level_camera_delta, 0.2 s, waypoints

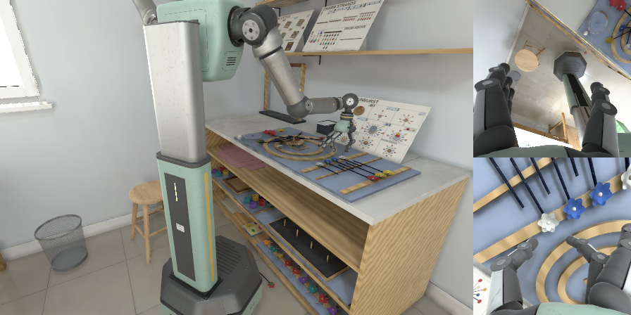R 515 441 1163, -8 99 -10, -99 -9 -10, 46, tips 0 -33 145, 23 102 129, 0 31 147, -23 102 129. L -218 -7 1556, 0 100 0, 84 0 -54, 126, tips 0 76 145, 23 -74 147, 0 -74 147, -23 -74 147. Base. Camera 1308, -1 38 92, 100 2 0

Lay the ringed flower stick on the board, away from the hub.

R500500500500501500501t500500500i500500500m500500500r500499500 L499500501500500500500 B500500500
